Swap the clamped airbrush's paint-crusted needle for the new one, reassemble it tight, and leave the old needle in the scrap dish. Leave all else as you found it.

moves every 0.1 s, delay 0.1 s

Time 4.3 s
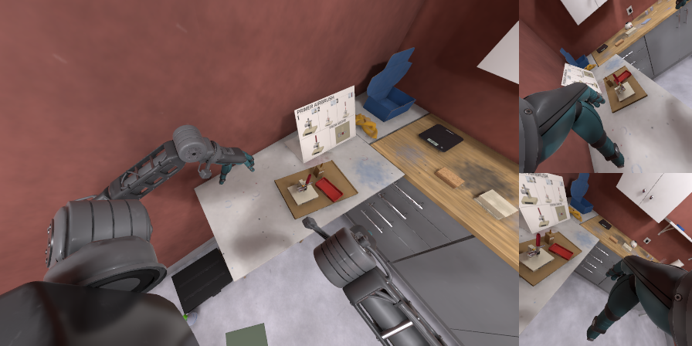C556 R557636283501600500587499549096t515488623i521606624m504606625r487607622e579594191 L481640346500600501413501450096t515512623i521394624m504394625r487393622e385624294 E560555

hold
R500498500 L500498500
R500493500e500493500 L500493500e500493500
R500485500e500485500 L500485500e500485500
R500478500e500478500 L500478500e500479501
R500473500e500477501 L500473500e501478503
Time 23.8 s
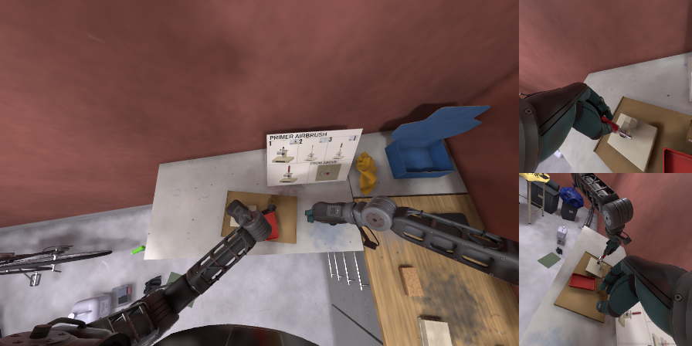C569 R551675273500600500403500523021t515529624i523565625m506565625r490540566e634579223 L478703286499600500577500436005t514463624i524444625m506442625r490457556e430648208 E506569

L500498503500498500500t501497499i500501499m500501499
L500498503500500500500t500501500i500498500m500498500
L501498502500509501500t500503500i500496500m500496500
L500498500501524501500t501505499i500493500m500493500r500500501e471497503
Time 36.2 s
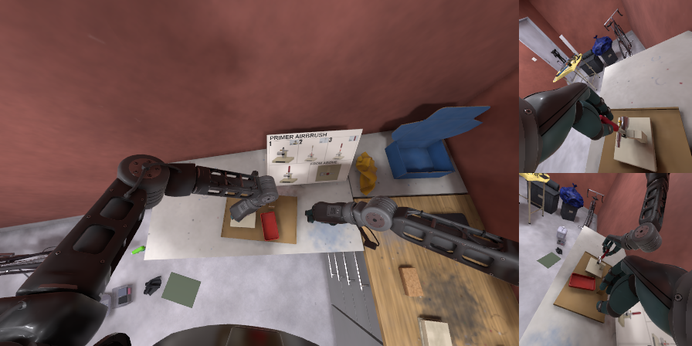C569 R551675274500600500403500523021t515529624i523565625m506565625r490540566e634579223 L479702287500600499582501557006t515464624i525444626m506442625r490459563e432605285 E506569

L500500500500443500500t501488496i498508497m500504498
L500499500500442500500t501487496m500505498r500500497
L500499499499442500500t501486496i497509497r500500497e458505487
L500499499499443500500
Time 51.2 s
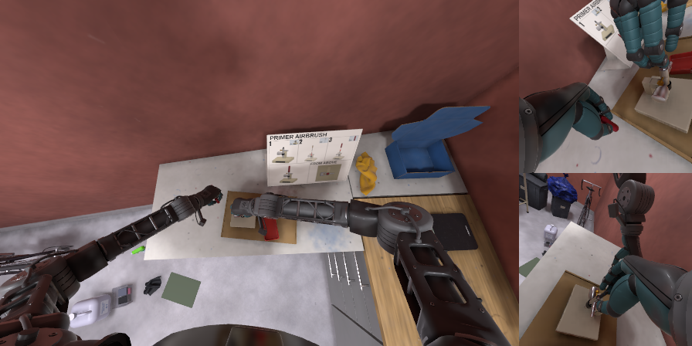C569 R482706285500600500403500526021t515529624i523565625m506565625r490540566e582616260 L446719303500600501443501418006t514463624i524443625m506443625r489457556e377624230 E506569

hold
Ri500497500m500495500
Rt500504500i500497500m500495500
Ri500497500m500495500
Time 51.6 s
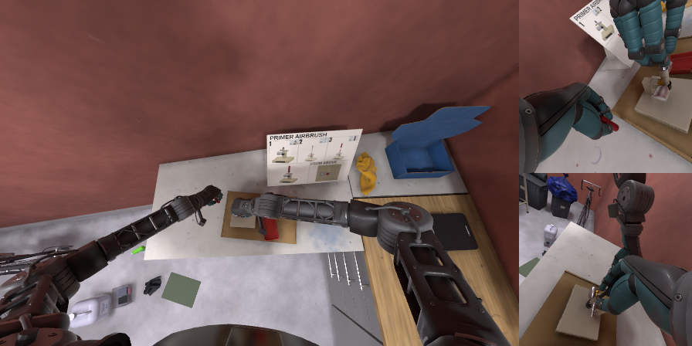C569 R481706285500600500403500526013t515533624i523562625m506560625r490540566e582616260 L446719303500600501443501418006t514463624i524443625m506443625r489457556e377624230 E506569

Rt500503500i500497500m500495500
Rt500504500i500497500m500495500
Ri500496500m500495499
Rt500504500i500496500m500496499
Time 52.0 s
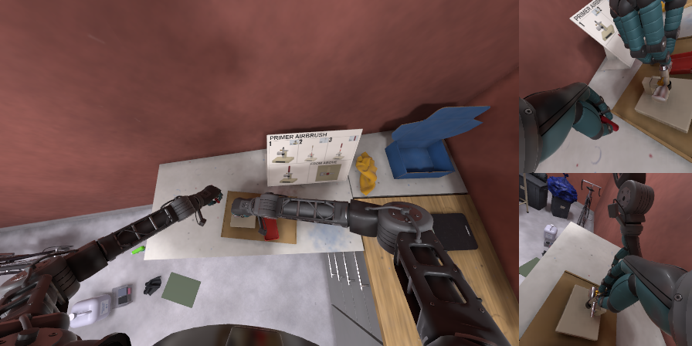C569 R481706285500600500403500526005t515537624i524559625m506554626r490540566e582616260 L446719303500600501443501418006t514463624i524443625m506443625r489457556e377624230 E506569

Rt500504500i500501500
Rt500504500
R500498499t500502499i499497499m500498499r500500499
R500494499t500502499i499495499r500500497
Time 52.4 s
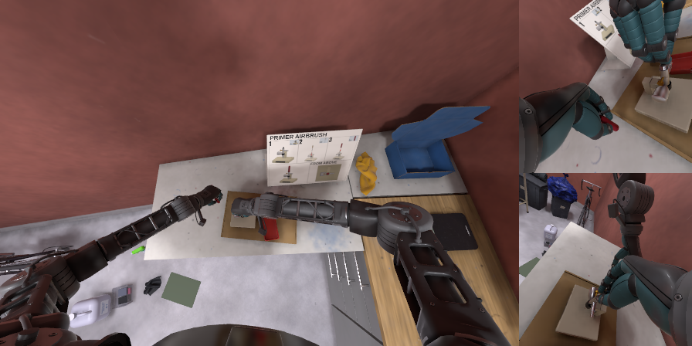C569 R481706285500600500403500526000t515541625i524558625m506551625r490540566e582616260 L446719303500600501443501418006t514463624i524443625m506443625r489457556e377624230 E506569

R500487500t500502499i499494499m500498499
R501480500t500503499i500497499r500500497e507490504
R501473500r500501498e509487506
R501469500r500501498e511486506
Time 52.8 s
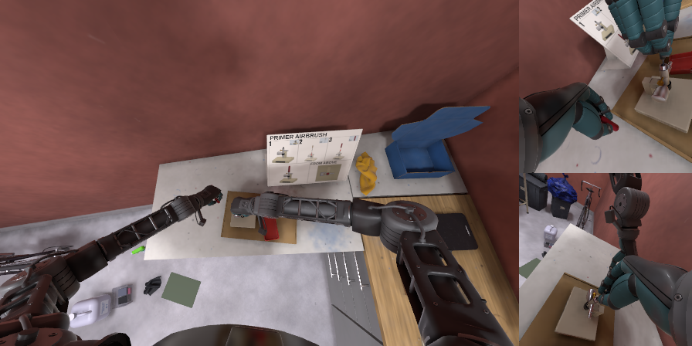C569 R481701285500600500403500526000t515541624i524556625m506551625r490541563e583614261 L446719303500600501443501418006t514463624i524443625m506443625r489457556e377624230 E506569

R504469499501499500500e513486504 Lt502488496
R509472498503497500500e515485502
R521483496507493499500
R533494493511488498500
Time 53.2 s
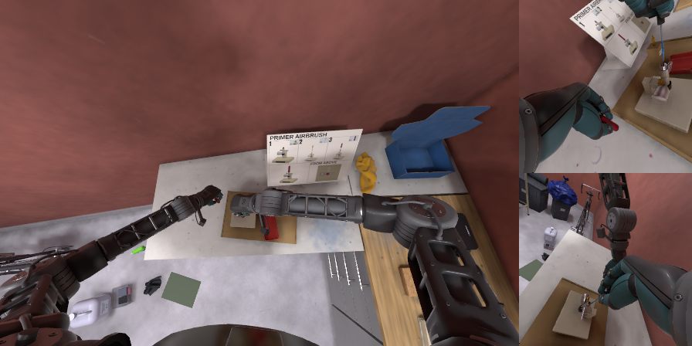C569 R483689285500600502403499524000t515541624i524556625m506550625r490542561e589608262 L446719303500600501443501418006t515463624i524443625m506443625r489457556e378623230 E506569

R543503489514485498500
R547509488516483498500
R543517488516484499500
R536524488516486500500
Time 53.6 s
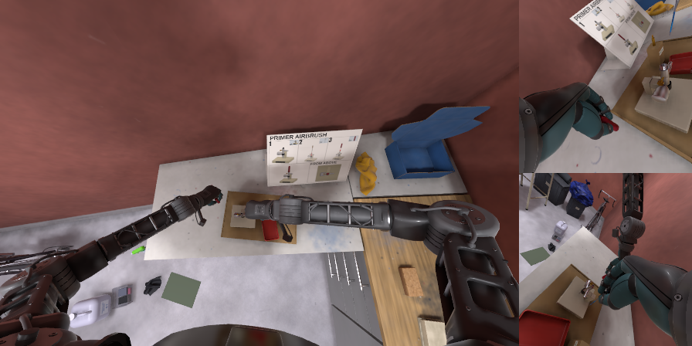C569 R499689282500598521400499505000t515541624i524556625m506550625r490542561e602603257 L446720303500600501443501418005t515463624i524443625m506443625r489457556e378624230 E506569

R525534488516489501500
R518541488515492502500
R512543489515493502500
R511540490514494502500
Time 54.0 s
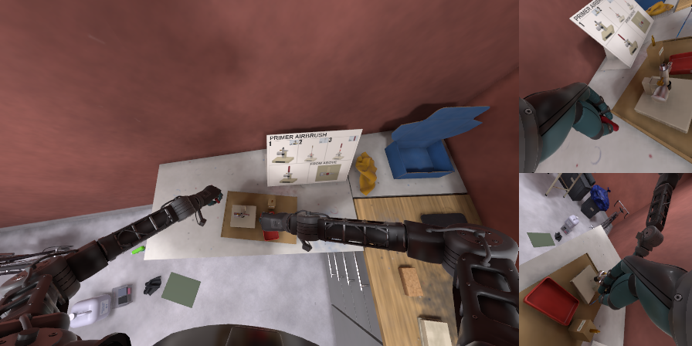C569 R510701278494591542401499488000t515541624i524556625m506550625r490542561e610609244 L446720303500600501443501418005t515463624i524443625m506443625r489457556e378624230 E506569

R509531491511495502500
R507521494507497501500
R503510499
R500503500
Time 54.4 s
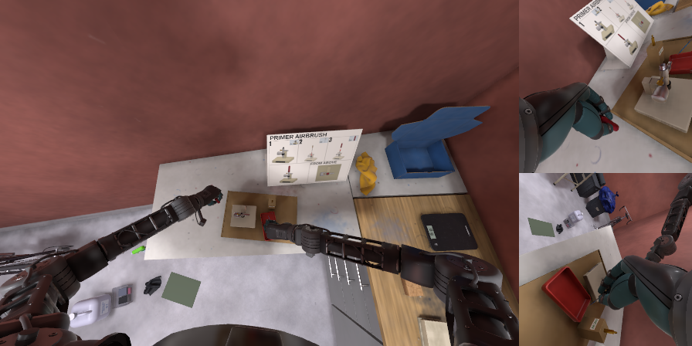C569 R514714275489583554402500480000t515541624i524556625m506550625r490542561e610620231 L446720303500600501443501418005t515463624i524443625m506443625r489457556e378624230 E506569

hold
R501500500500500500500
R500500500
hold
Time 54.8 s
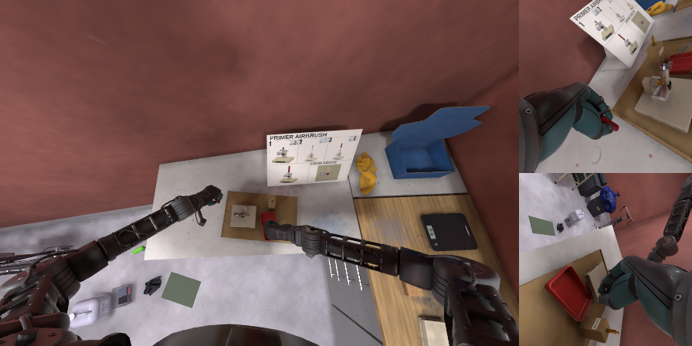C569 R514715275489583555402500480000t515541624i524556625m506550625r490542561e610621230 L446720303500600501443501418005t515463624i524443625m506443625r489457556e378624230 E506569

hold
hold
R499499501
hold
hold
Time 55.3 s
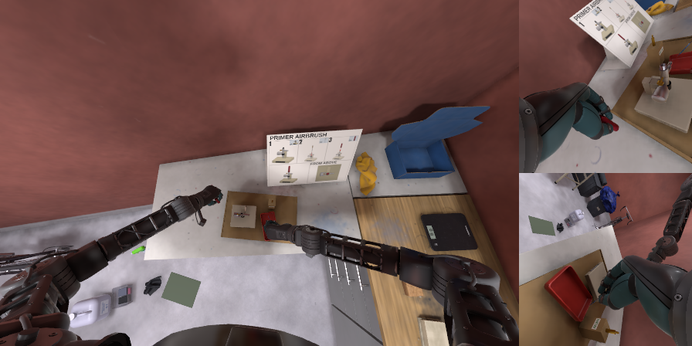C569 R514715275489583555402500480000t515541624i524556625m506550625r490542561e610621231 L446720303500600501443501418005t515463624i524443625m506443625r489457556e378624230 E506569

hold
R501504500
R501508500
R502514499
R502518498
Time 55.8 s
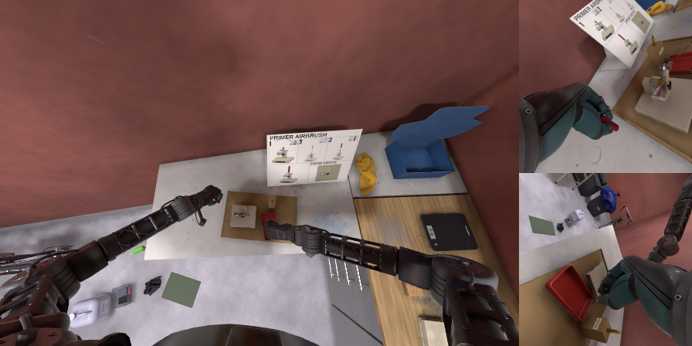C569 R514716275489583555402500480000t515541624i524556625m506550625r490542561e609621230 L446720303500600501443501418005t515463624i524443625m506443625r489457556e378624230 E506569

R502520494
R502519491
R502518488
R503518487
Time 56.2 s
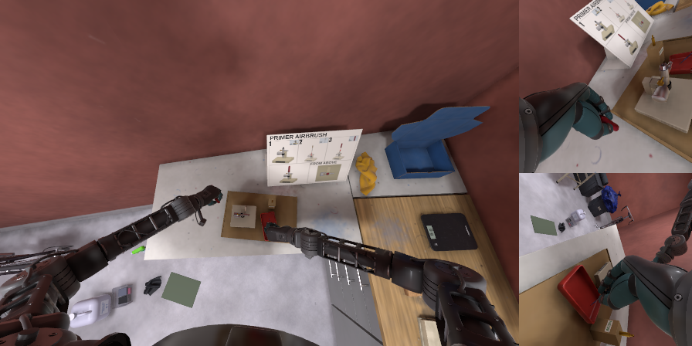C569 R515724273489583555402500480000t515541624i524556625m506550625r490542561e607625227 L446720303500600501443501418005t515463624i524443625m506443625r489457556e378624230 E506569

R502517488
R502517490
R501513493
R501509496
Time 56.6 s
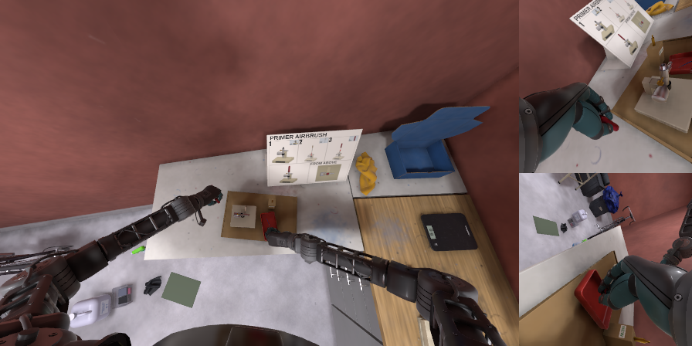C569 R516731268489583555402500480000t516541624i524557625m506549624r490542561e604629221 L446720303500600501443501418005t515463624i524443625m506443625r489457556e378624230 E506569

R501505499
Ri499495499m500502502
hold
hold
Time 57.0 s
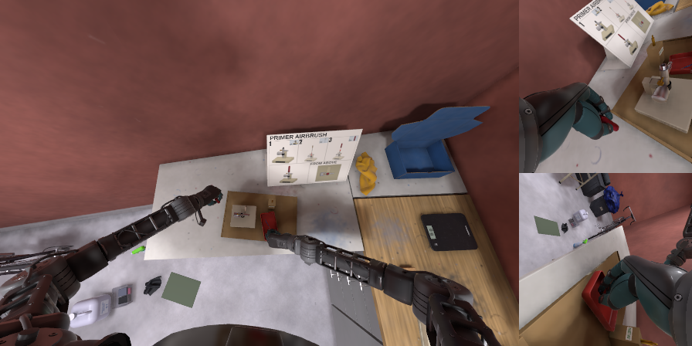C569 R516734267489583555402500480000t516541624i525558626m506549624r490542561e603631220 L446720303500600501443501418005t515463624i524443625m506443625r489457556e378624230 E506569

hold
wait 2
R501500500
hold
hold
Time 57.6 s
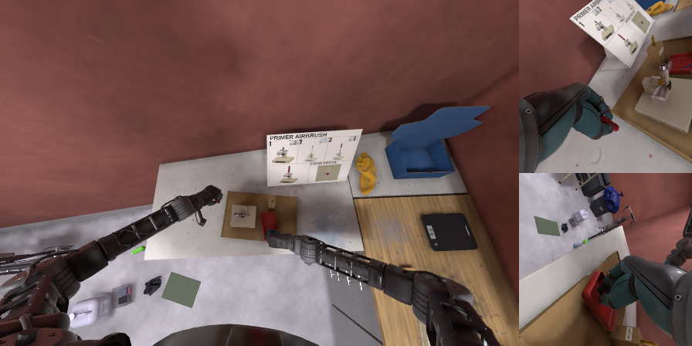C569 R516734267489583555402500480000t516541624i525558626m506549624r490542561e603631220 L446720303500600501443501418005t515463624i524443625m506443625r489457556e378624230 E506569

hold
R500500500500499501500t500502499i499497499m500501500
R500500500500498501500t501500500i500499500m500501500
R500499500500498500500t500498500i500502500m500502500
R500497500t500496500i500505500m500505501
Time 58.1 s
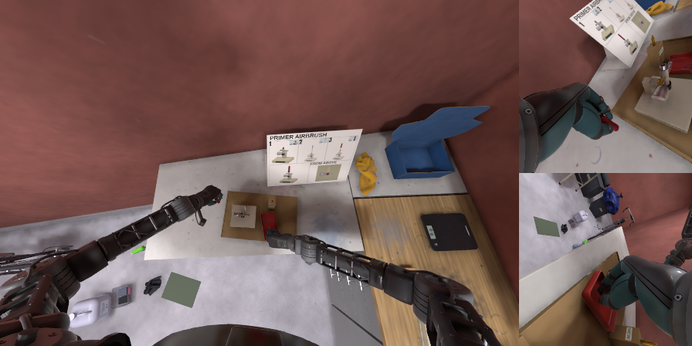C569 R516734267487582555402499479000t516540624i525558626m506549624r490542561e604631220 L446720303500600501443501418005t515463624i524443625m506443625r489457556e378624230 E506569

R500492501498502499500t499489500i500510500m500514501r500500501
R500486502495507499500i499508500m500514501r500499503
R498474504490515499500i499503499r500499504
R498464507486521499500
